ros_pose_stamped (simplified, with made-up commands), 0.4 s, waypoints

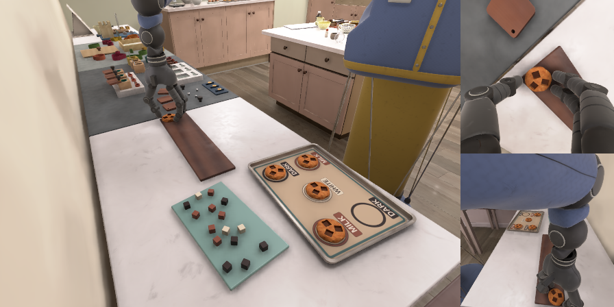R 691 -592 813, 0 0 -100, -43 90 0, 56, tips 0 -40 177, 15 38 178, -15 39 178. Camera 1164 145 1219, -60 -55 -58, -66 75 -5
pose: {position: {x: 0.6914, y: -0.5923, z: 0.8131}, orientation: {x: -0.220, y: 0.975, z: 0.000, w: 0.002}}
gripper: {position: 0.0556}
thumb: {thumb_x: 0.0000, thumb_y: -0.0397, thumb_z: 0.1766}
index: {index_x: 0.0152, index_y: 0.0383, index_z: 0.1782}
middle: {middle_x: -0.0152, middle_y: 0.0386, middle_z: 0.1783}

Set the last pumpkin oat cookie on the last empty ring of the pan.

pose: {position: {x: 0.6908, y: -0.5923, z: 0.8121}, orientation: {x: -0.220, y: 0.975, z: 0.000, w: 0.003}}
gripper: {position: 0.0463}
thumb: {thumb_x: 0.0000, thumb_y: -0.0347, thumb_z: 0.1766}
index: {index_x: 0.0152, index_y: 0.0333, index_z: 0.1782}
middle: {middle_x: -0.0152, middle_y: 0.0336, middle_z: 0.1783}
